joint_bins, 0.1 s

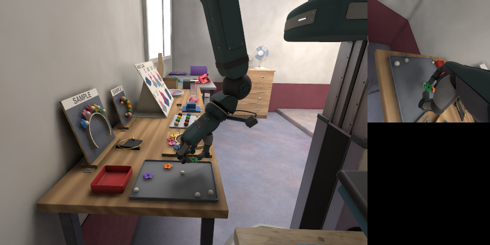R joints -27 76 123 -58 -15, 393 180 40, 12 -11 -99, 77 63 2, 12, tips 17 27 107, 18 64 108, 7 44 71. Torso joints 864. Base. Camera 340 659 327, 15 -93 -34, -99 -17 1

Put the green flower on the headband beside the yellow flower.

136 128 128 131 135 30 128 128 128 128 128 128 128 128 128 128 128 128 128
